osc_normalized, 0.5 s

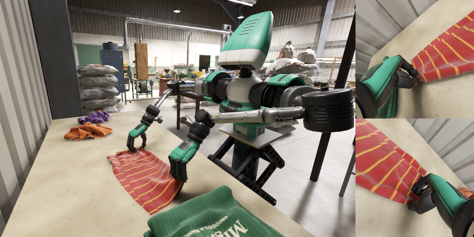R 547 -233 835, 1 0 -100, 99 15 1, 34, tips 15 19 124, 21 69 125, 4 69 125, -13 63 122, -28 68 110. L 505 143 892, 0 0 -100, -99 -16 0, 0, tips 15 -39 125, 21 -52 126, 6 -52 126, -13 -47 122, -27 -49 109. Base. Camera 771 614 1268, -46 -84 -29, -88 48 1

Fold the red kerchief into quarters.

[0.000, 0.000, 0.000, 0.000, 0.000, 0.000, 0.64, -0.001, 0.038, 0.002, 0.000, -0.045, 0.001, 0.000, -0.047, -0.001, 0.000, -0.054, 0.001, 0.003, -0.062, 0.000, 0.000, 0.000, 0.000, 0.000, 0.000, 0.000, 1.00, 0.000, 0.000, 0.000, 0.000, 0.000, 0.000, 0.000, 0.000, 0.000, 0.000, 0.000, 0.000, 0.000, 0.000, 0.000, 0.000, 0.000, 0.000]
